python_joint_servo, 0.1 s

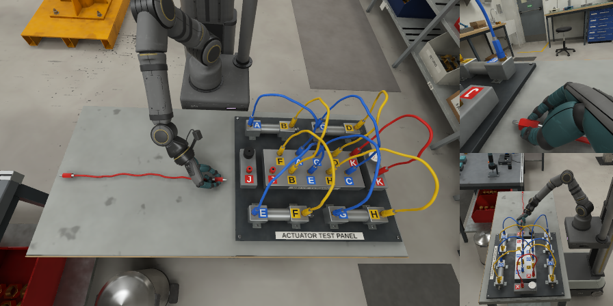R joints 44 35 36 111 69 34 -54, 525 70 830, -7 79 -61, 99 0 -12, 2, tips 13 29 104, 15 50 105, 5 36 60. Torso joints 430. Base. Camera 753 80 1482, -45 4 -89, -2 100 5
arm.servo_j([0.771, 0.603, 0.627, 1.937, 1.197, 0.586, -0.937])
arm.gripper.move(0.002)
arm.move_thumb(0.013, 0.029, 0.104)
arm.move_index(0.015, 0.050, 0.105)
arm.move_middle(0.005, 0.036, 0.060)
torso.move(0.430)
base.move(0.000, 0.000, 0.000)

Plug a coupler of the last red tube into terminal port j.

arm.servo_j([0.767, 0.584, 0.623, 1.936, 1.185, 0.595, -0.910])
arm.gripper.move(0.000)
arm.move_thumb(0.016, 0.055, 0.091)
arm.move_index(0.018, 0.026, 0.092)
arm.move_middle(0.005, 0.036, 0.058)
